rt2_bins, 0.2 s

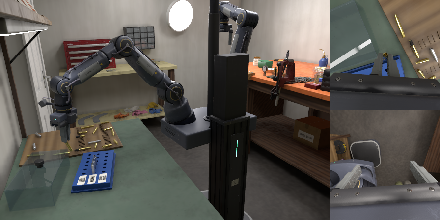R 302 -346 408, 0 0 -100, 0 -100 0, 110. L -5 737 115, 7 7 -100, 71 -70 0, 10. Base. Camera -1065 839 547, 84 -45 -31, -48 -87 -4

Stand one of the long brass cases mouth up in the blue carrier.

0 128 128 128 128 128 128 0 86 119 128 154 106 176 255 128 128 128
